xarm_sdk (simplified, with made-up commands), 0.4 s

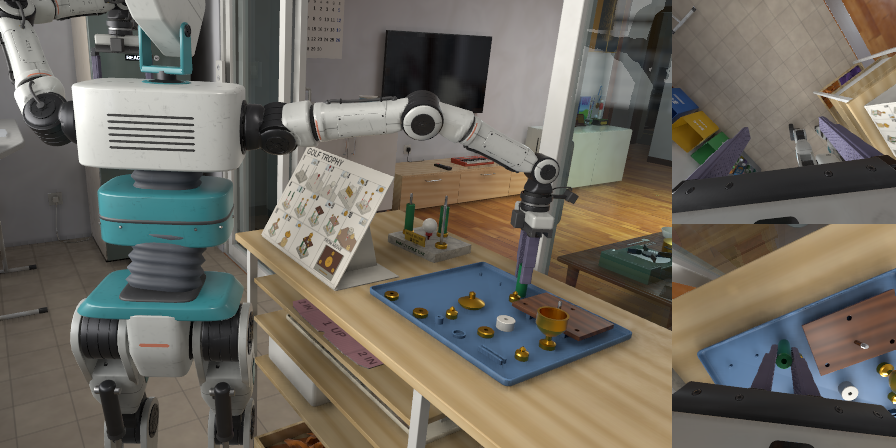R 21 -825 56, 0 0 -100, -100 2 0, 24. L 476 223 382, 0 0 -100, 0 -100 0, 128. Base. Camera -1176 -315 567, 95 -5 -32, -4 -100 5
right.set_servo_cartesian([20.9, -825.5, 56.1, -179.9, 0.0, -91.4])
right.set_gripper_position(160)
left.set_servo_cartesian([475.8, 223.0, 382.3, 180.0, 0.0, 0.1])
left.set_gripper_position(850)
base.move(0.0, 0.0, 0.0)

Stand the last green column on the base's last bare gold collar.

right.set_servo_cartesian([31.4, -819.4, 87.2, -179.9, -0.1, -91.4])
right.set_gripper_position(117)
left.set_servo_cartesian([475.8, 222.8, 382.5, 180.0, 0.0, 0.1])
base.move(0.1, 0.1, 0.0)
